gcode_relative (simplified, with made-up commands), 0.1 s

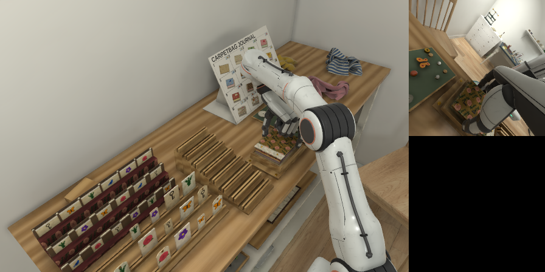R 481 -356 871, -4 14 -99, -99 -17 2, 72, tips 22 4 177, 21 130 178, 9 64 89, -14 61 79, -31 60 72. Base. Camera 92 474 1634, 52 -56 -65, -75 -66 -3

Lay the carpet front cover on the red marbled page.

G91 G1 X0.3 Y0.7 Z-1.2 A0.0 B0.0 C0.0 S57.1
